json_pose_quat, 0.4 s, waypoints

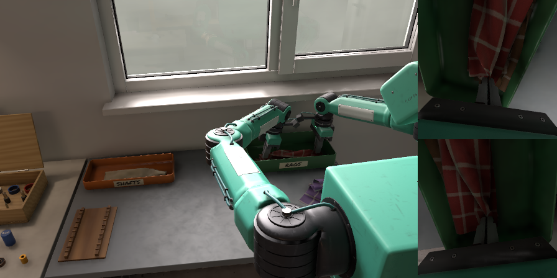R 792 -149 35, 3 4 -100, 100 -5 3, 2. L 777 72 52, 14 14 -98, -99 6 -14, 2. Base. Camera -316 417 829, 85 -10 -52, -14 -99 -4
{"right": {"position": [0.792, -0.149, 0.035], "rotation": [0.006, -0.723, -0.690, -0.026], "gripper": 0.002}, "left": {"position": [0.777, 0.072, 0.052], "rotation": [0.101, -0.687, 0.719, 0.002], "gripper": 0.002}, "base": [0.000, 0.000, 0.000]}

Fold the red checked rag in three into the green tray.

{"right": {"position": [0.785, -0.149, 0.032], "rotation": [0.014, -0.723, -0.690, -0.015], "gripper": 0.004}, "left": {"position": [0.772, 0.073, 0.050], "rotation": [0.100, -0.688, 0.719, 0.001]}}
